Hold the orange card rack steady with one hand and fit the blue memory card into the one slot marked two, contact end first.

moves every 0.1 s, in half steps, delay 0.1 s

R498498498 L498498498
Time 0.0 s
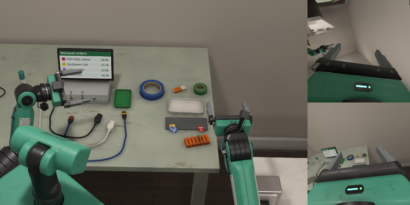C545 R558807553493507599600504507110e570853420 L435828595593507535470461587110e368907539

R498494498 L498494498
R498482498e500484502 L498482498e502484500
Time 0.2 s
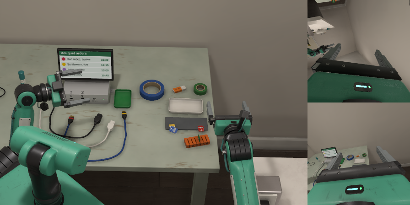C545 R558807553493507599600504507110e570853420 L435828595593507535470461587110e368907539

R500466498e500468502 L500466498e502466498
R498450496e500454502 L498450498e502454502
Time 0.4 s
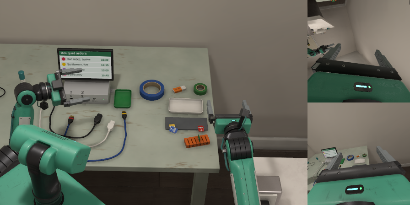C545 R558805554493507599600504507110e570852420 L435825595593507535470461587110e368906539

R498442496e500450506 L498442498e500448512
R498444498e500452506 L498444498e500450512
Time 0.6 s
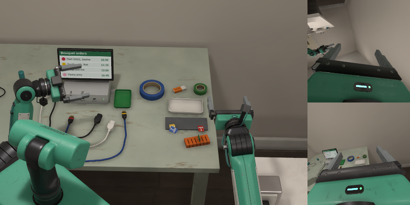C545 R558799553493507599600504507110e570847420 L435820595593507535470461587110e368901539

R498454500e500456504 L500454498e502456502
R500458498e500458500 L500458498e502458498
